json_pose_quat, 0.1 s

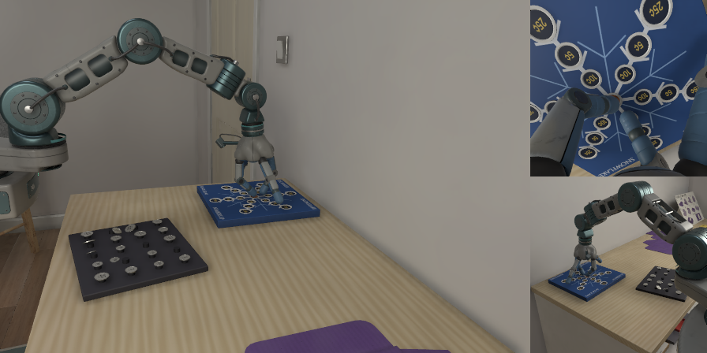R 723 -102 39, 11 0 -99, 99 8 11, 9, tips 0 -12 156, 124 0 138, 0 16 158, -124 0 138. Base. Camera 321 -1077 403, 38 88 -29, 92 -39 3
{"arm": {"position": [0.723, -0.102, 0.039], "rotation": [0.037, 0.676, 0.735, 0.038], "gripper": 0.009, "thumb": [0.000, -0.012, 0.156], "index": [0.124, 0.000, 0.138], "middle": [0.000, 0.016, 0.158], "ring": [-0.124, 0.000, 0.138]}, "base": [0.000, 0.000, 0.000]}

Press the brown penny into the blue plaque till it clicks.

{"arm": {"position": [0.714, -0.105, 0.053], "rotation": [0.034, 0.676, 0.735, 0.036], "gripper": 0.020, "thumb": [0.000, -0.024, 0.161], "index": [0.123, 0.000, 0.139], "middle": [0.000, 0.016, 0.157]}}
